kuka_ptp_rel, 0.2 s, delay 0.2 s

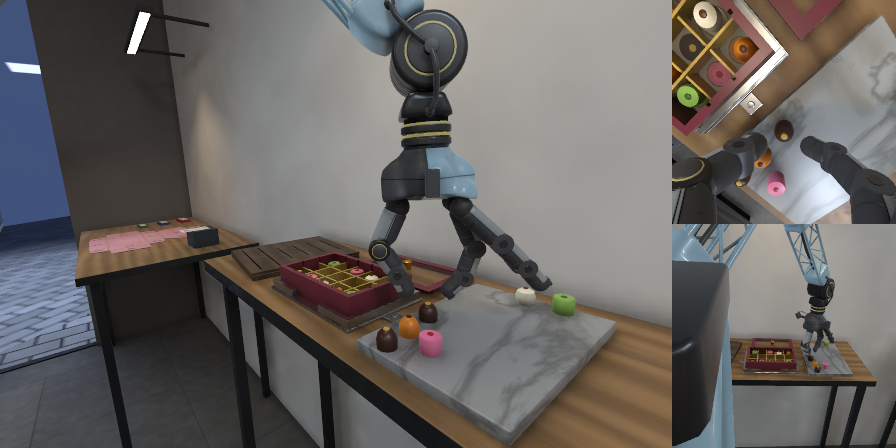R joints 33 43 -11 97 11 41 2, 590 -458 68, 1 0 -100, 62 -78 0, 33, tips 0 -29 176, 30 124 157, 0 27 178, -30 125 157. Torso joints 570. Camera 221 -690 232, 66 73 -18, 73 -68 -6

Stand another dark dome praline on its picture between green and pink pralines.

PTP_REL {A1 0.08, A2 0.47, A3 0.10, A4 -0.06, A5 0.09, A6 -0.40, A7 -0.07}
GRIP(33.4)
